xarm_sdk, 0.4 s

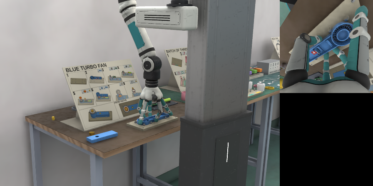R 245 59 28, 0 0 -100, 100 10 0, 45, tips 0 -33 148, 100 -32 140, 16 23 147, -18 24 147, -100 -32 140. Base. Camera -951 1024 518, 78 -58 -24, -60 -80 1
arm.set_servo_cartesian([245.3, 59.2, 27.7, -179.9, 0.0, 95.6])
arm.set_gripper_position(241)
arm.move_thumb(0.0, -33.0, 147.7)
arm.move_index(99.7, -32.4, 140.2)
arm.move_middle(16.4, 23.1, 146.7)
arm.move_ring(-17.8, 24.2, 147.3)
arm.move_little(-99.7, -32.3, 140.2)
base.move(0.0, 0.0, 0.0)

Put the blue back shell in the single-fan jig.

arm.set_servo_cartesian([245.2, 59.1, 27.4, -180.0, 0.0, 95.6])
arm.set_gripper_position(286)
arm.move_thumb(0.0, -35.2, 146.7)
arm.move_index(110.7, -35.6, 131.3)
arm.move_middle(19.6, 27.2, 146.7)
arm.move_ring(-20.2, 27.6, 147.1)
arm.move_little(-110.7, -36.0, 131.3)
base.move(-0.1, 0.0, 0.0)
